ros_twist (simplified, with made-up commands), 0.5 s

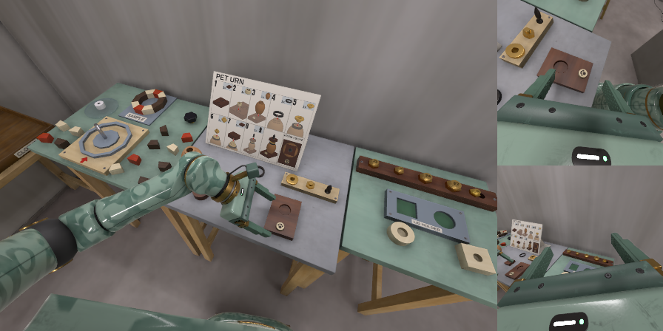R 232 -465 348, 99 14 -7, 15 -96 23, 110. L 380 -4 67, -3 -74 -67, -100 4 0, 89. Base. Head 8 52. Camera 141 10 571, 60 9 -79, 14 -99 0

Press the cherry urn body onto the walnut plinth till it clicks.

right_twist: {linear: {x: 0.000, y: 0.000, z: 0.000}, angular: {x: 0.00, y: 0.00, z: 0.00}}
right_gripper: {position: 0.110}
left_twist: {linear: {x: 0.086, y: 0.182, z: 0.090}, angular: {x: -0.04, y: 0.01, z: 0.24}}
left_gripper: {position: 0.102}
cmd_vel: {linear: {x: 0.000, y: 0.000}, angular: {z: 0.000}}
head: {pan: 0.00, tilt: 0.00}
